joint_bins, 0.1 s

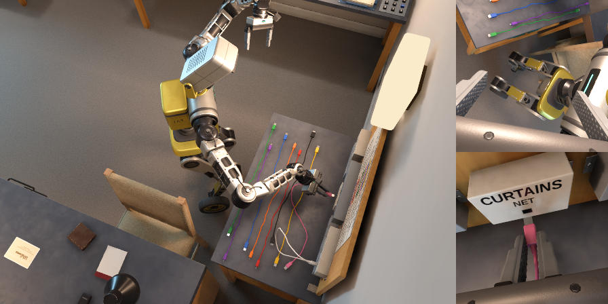R joints 78 72 -100 99 28 -55 88, 537 -468 89, 64 -40 -65, -52 -85 0, 14. L joints 106 43 -55 93 136 -107 14, 337 130 465, -20 -53 -82, -84 -34 43, 110. Torso joints 385. Base. Camera 133 -1011 1823, 0 43 -90, 98 -15 -8

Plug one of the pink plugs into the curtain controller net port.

128 127 128 125 129 128 127 0 128 128 128 128 128 128 128 255 128 128 128 128
